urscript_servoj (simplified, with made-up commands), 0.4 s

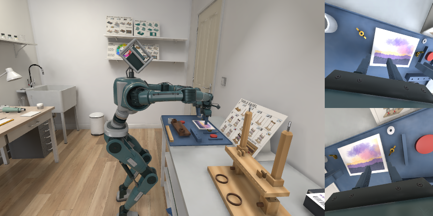R joints 100 34 -109 78 -75 66 52, 576 -165 77, 13 21 -97, -20 -95 -23, 46. L joints 87 5 -87 47 94 -78 31, 609 1 75, 5 -25 -97, -18 -96 23, 46. Torso joints 320. Base. Camera -78 -1216 514, 27 92 -28, 96 -27 3
right: servoj([1.7369, 0.5978, -1.8949, 1.3568, -1.3037, 1.1446, 0.9120])
right: rq_move(148)
left: servoj([1.5130, 0.0899, -1.5143, 0.8191, 1.6466, -1.3632, 0.5411])
left: rq_move(149)
set_torso([0.320])
set_base([0.000, 0.000, 0.0000])

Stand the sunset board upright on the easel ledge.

right: servoj([1.7107, 0.5684, -1.8762, 1.3082, -1.2898, 1.1442, 0.8163])
